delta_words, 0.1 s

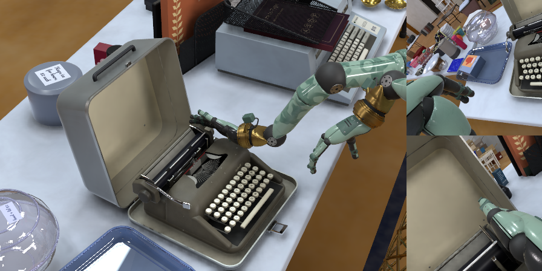R -20 1107 1286, -93 20 -32, -29 16 94, 25, tips 47 87 62, 22 121 81, 4 129 86. L 267 939 1020, 0 100 0, 94 0 34, 81, tips 13 10 103, 18 -89 104, 3 -89 105. Camera 1250, 0 65 76, 100 0 0

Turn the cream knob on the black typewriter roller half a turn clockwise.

R left 5 down 3 away 2 tipnear 1 close 1t500500500i500500500m493499501 L left 1 down 1
